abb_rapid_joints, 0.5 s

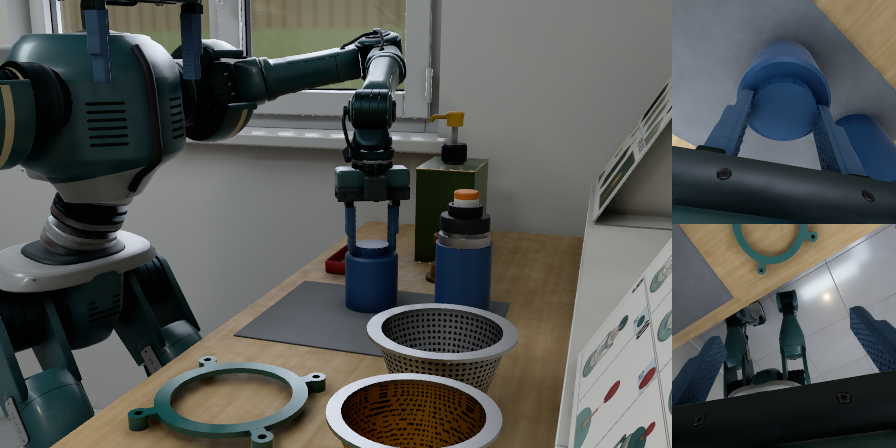R joints 146 40 -113 101 -47 98 -125, 377 -177 378, 0 0 -100, 0 -100 0, 110. L joints 108 50 -115 116 -84 75 16, 408 210 102, 0 1 -100, 71 70 0, 53. Torso joints 336. Base. Camera 1041 -704 399, -59 77 -23, 79 61 -1
T_ROB_R: MoveAbsJ [145.8,39.6,-113.2,100.8,-47.0,97.9,-124.6], vmax, fine, tool0;
T_ROB_R: g_MoveTo 110.0;
T_ROB_L: MoveAbsJ [108.0,50.3,-115.4,115.5,-84.5,75.2,16.3], vmax, fine, tool0;
T_ROB_L: g_MoveTo 52.6;
Set_torso [336.1];
Set_base [0.0,0.0,0.0];

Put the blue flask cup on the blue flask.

T_ROB_R: MoveAbsJ [145.9,39.5,-113.1,100.7,-46.9,98.1,-124.6], vmax, fine, tool0;
T_ROB_L: MoveAbsJ [115.8,50.1,-114.0,114.1,-76.5,80.5,44.7], vmax, fine, tool0;
T_ROB_L: g_MoveTo 43.1;
Set_torso [335.1];
Set_base [-0.1,0.1,0.0];
